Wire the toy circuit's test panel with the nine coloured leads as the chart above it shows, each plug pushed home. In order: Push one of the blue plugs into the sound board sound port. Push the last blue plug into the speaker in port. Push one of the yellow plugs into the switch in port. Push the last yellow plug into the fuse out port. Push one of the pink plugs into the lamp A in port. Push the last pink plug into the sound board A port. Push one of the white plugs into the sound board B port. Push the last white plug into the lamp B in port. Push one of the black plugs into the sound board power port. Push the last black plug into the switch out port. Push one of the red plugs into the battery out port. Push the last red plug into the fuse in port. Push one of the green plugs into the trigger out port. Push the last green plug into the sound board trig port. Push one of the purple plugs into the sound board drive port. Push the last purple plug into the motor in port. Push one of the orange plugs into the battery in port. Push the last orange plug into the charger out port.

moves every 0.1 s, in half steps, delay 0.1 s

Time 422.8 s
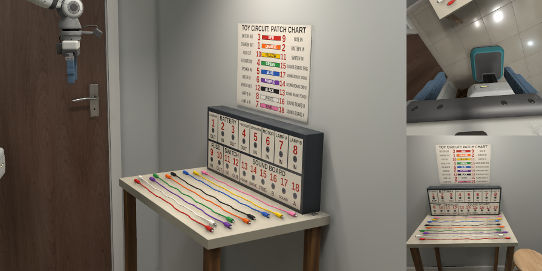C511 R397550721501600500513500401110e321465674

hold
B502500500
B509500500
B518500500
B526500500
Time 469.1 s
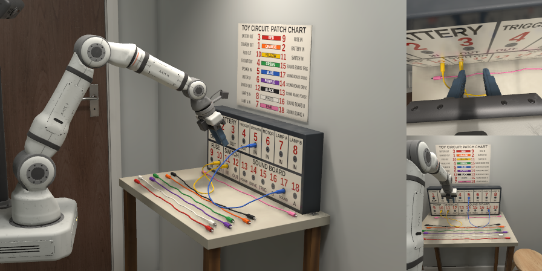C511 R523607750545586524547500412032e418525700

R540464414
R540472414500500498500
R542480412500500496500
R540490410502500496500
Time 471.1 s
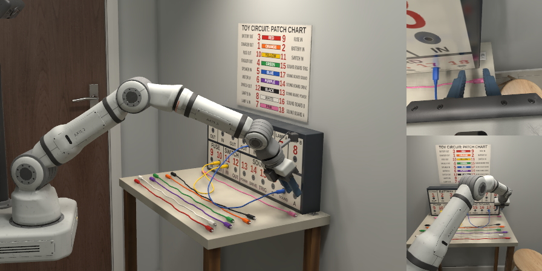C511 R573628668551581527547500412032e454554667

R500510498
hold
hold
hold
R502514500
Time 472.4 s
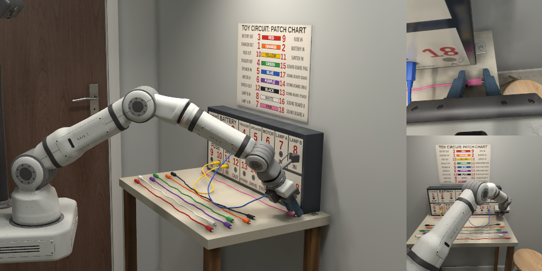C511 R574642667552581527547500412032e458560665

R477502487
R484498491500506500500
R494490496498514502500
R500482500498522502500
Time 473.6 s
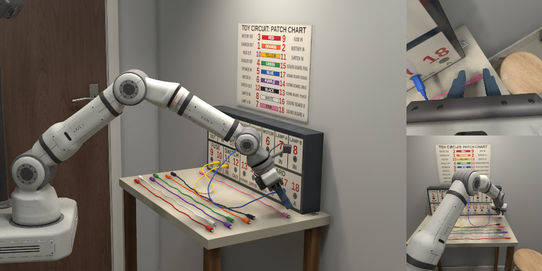C511 R568635664555584499499500400032e451549672

R494488498500538504500
R494490496500538504500
R494492496500536504500
R494492496502534502500
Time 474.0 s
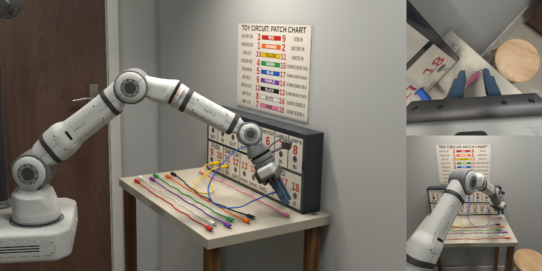C511 R567632663550585485471500404032e451549676

R494492496502530502500
R496494498500522502500
R498498500500514502500
R498498500500508500500
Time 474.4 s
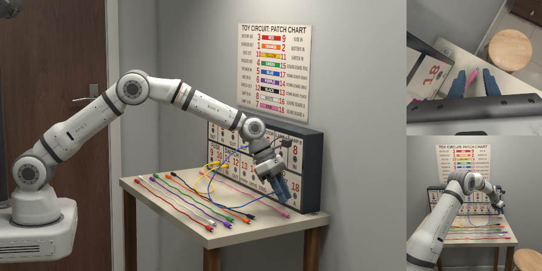C511 R566631662544586475451500413032e452550678

hold
hold
hold
R502516500502504500500
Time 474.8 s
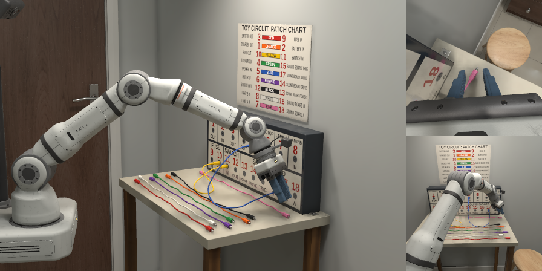C511 R566630662543586473448500415032e453550679

R506534502502508500500
R506548502500508500500
R504548502500506500500
R502540502
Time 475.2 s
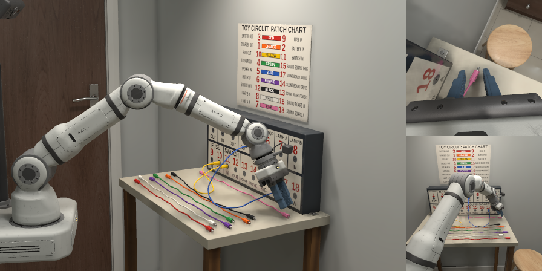C511 R567637662542587472444500417032e455554679

R502528502500502500500
R498516500
hold
hold
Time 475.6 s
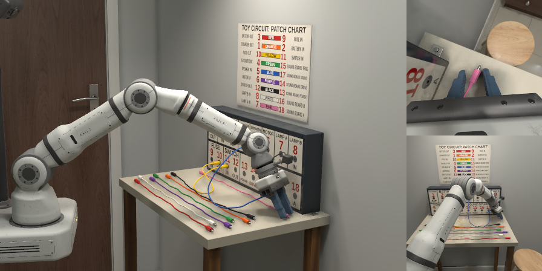C511 R567643663541587472443500418032e457556680

R498504500500500502468
hold
hold
hold
hold
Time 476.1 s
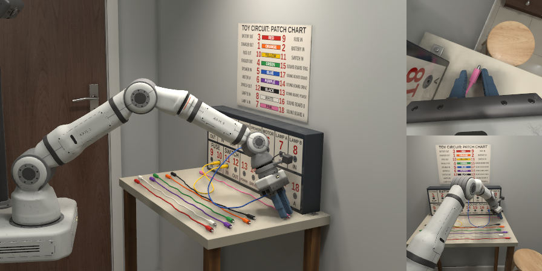C511 R567643663541587472443500418022e457556680

hold
R500504498
hold
hold
R500486496500494500500
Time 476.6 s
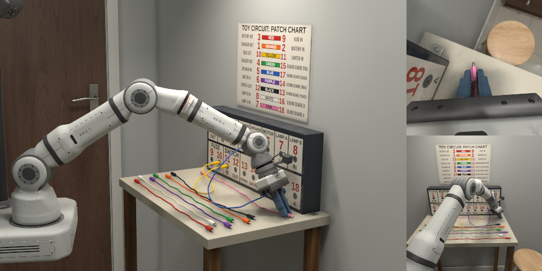C511 R567643663541587472443500418012e457556680

R500464494500486500500
R500434490500478500500
R501418484500470500500
R501410474500466500500
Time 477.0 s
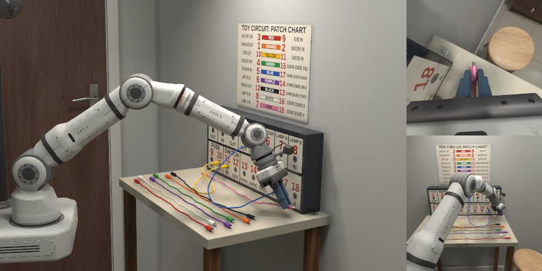C511 R567633661544587477453500412012e454553678

R499408470500464500500
R497410470500462500500
R495414474500462500500
R487422487502464500500
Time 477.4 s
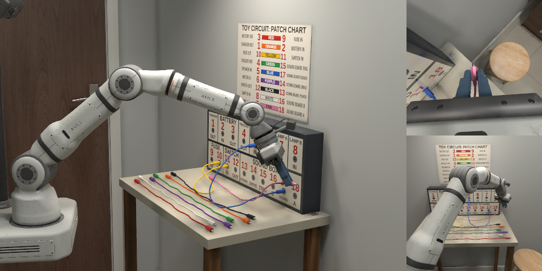C511 R566614655549587490479500402012e448545672

R476432505502466500500
R463450526500470500500
R456468546500472500500
R453482568500470500500
